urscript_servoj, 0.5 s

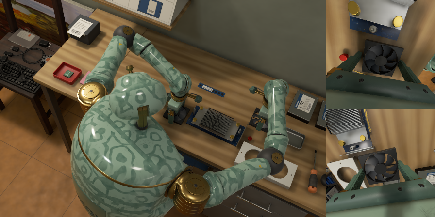R joints 92 22 -72 64 115 -120 -28, 640 -169 93, 1 0 -100, 95 32 1, 91. L joints 108 35 -114 116 107 -82 34, 437 136 15, -1 0 -100, -95 -32 1, 105. Torso joints 220. Base. Camera -265 -467 1419, 40 39 -83, 73 -69 2
servoj([1.6066, 0.3799, -1.2559, 1.1239, 2.0034, -2.0886, -0.4878]) # right
rq_move(45) # right
servoj([1.8823, 0.6026, -1.9977, 2.0333, 1.8732, -1.4236, 0.5946]) # left
rq_move(12) # left
set_torso([0.220])
set_base([0.000, 0.000, 0.0000])

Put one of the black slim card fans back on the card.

servoj([1.6218, 0.3923, -1.3674, 1.5299, 2.0922, -2.0811, -0.0710]) # right
rq_move(69) # right
